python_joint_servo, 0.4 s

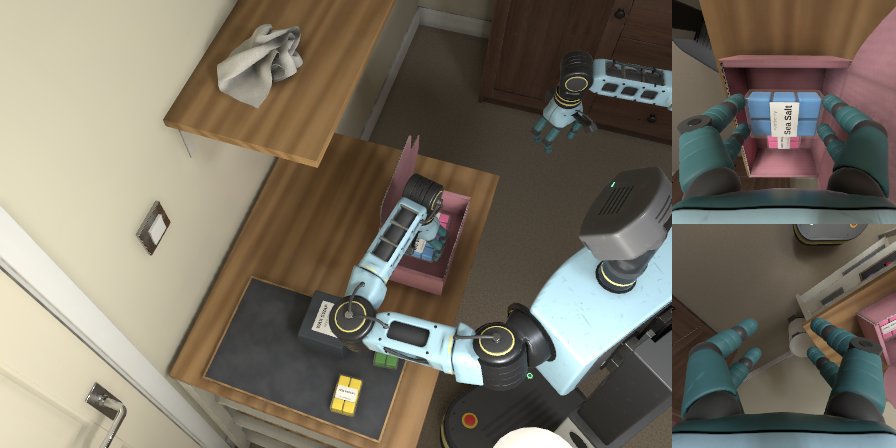R joints 102 67 -91 111 98 -98 -45, 437 -283 212, 0 0 -100, 0 100 0, 54, tips 19 -35 131, 19 35 131, -19 35 131, -19 -35 131. L joints 73 41 -73 111 -101 100 103, 431 126 128, 0 0 -100, 82 57 0, 78, tips 19 48 131, 19 -47 131, -19 -47 131, -19 48 131. Torso joints 695. Base. Camera -135 630 1517, 45 -23 -86, -56 -83 -7
right.servo_j([1.775, 1.161, -1.584, 1.940, 1.709, -1.704, -0.782])
right.gripper.move(0.054)
right.move_thumb(0.019, -0.035, 0.131)
right.move_index(0.019, 0.035, 0.131)
right.move_middle(-0.019, 0.035, 0.131)
right.move_ring(-0.019, -0.035, 0.131)
left.servo_j([1.266, 0.708, -1.274, 1.939, -1.755, 1.739, 1.793])
left.gripper.move(0.078)
left.move_thumb(0.019, 0.048, 0.131)
left.move_index(0.019, -0.047, 0.131)
left.move_middle(-0.019, -0.047, 0.131)
left.move_ring(-0.019, 0.048, 0.131)
torso.move(0.695)
base.move(0.000, 0.000, 0.000)

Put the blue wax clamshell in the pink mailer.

left.servo_j([1.176, 0.708, -1.343, 1.912, -1.864, 1.635, 1.771])
left.gripper.move(0.063)
left.move_thumb(0.019, 0.033, 0.131)
left.move_index(0.019, -0.023, 0.130)
left.move_middle(-0.019, -0.024, 0.130)
left.move_ring(-0.019, 0.023, 0.129)
